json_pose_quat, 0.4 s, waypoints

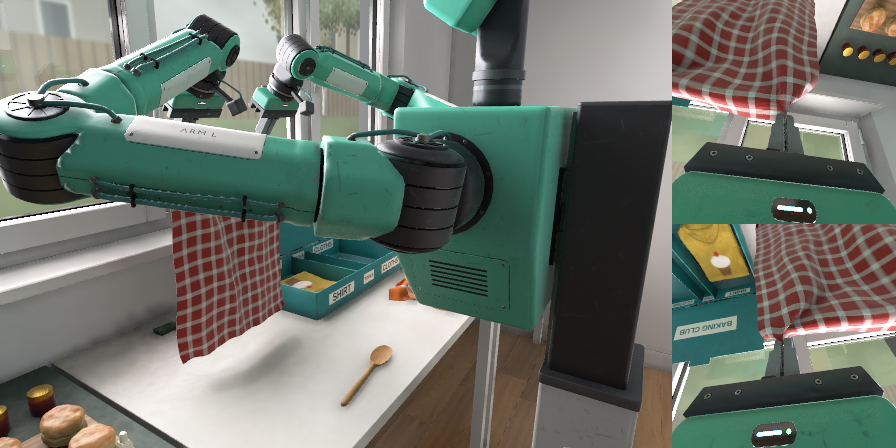R 603 -51 482, 57 0 -82, 0 100 0, 2. L 604 174 484, 57 -1 -82, 1 100 0, 2. Base. Camera -148 732 543, 55 -80 -24, -82 -57 0
{"right": {"position": [0.603, -0.051, 0.482], "rotation": [0.299, 0.000, 0.954, -0.002], "gripper": 0.002}, "left": {"position": [0.604, 0.174, 0.484], "rotation": [0.298, 0.006, 0.954, -0.001], "gripper": 0.002}, "base": [0.000, 0.000, 0.000]}

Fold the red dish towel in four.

{"left": {"gripper": 0.001}}
